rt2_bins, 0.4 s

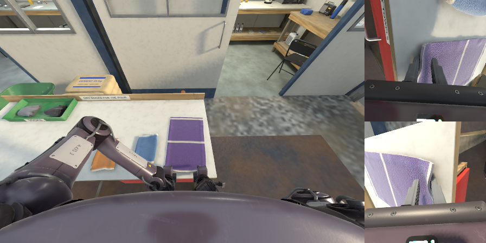R 313 -102 847, 61 0 -79, -79 0 -61, 22. L 313 74 846, 62 0 -79, 79 0 62, 22. Base. Head 0 54. Camera 127 -1 1596, 58 0 -81, 0 -100 0

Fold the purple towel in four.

0 114 128 141 130 134 128 205 114 128 141 128 134 128 203 128 128 128 128 128
